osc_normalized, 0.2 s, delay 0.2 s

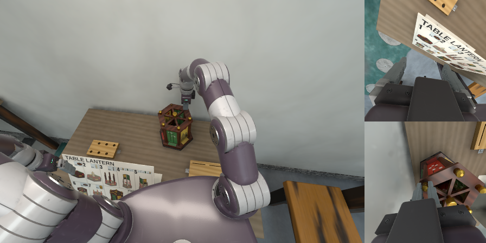R 568 -151 235, 1 1 -100, -97 23 -1, 16. L 280 420 311, -1 -1 -100, 0 -100 1, 94. Base. Camera 13 -13 920, 55 -12 -83, -21 -98 0

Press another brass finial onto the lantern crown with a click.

[-0.002, 0.002, -0.032, 0.000, 0.000, 0.000, 1.00, 0.000, 0.000, 0.000, 0.000, 0.000, 0.000, -1.00, 0.000, 0.000, 0.000]
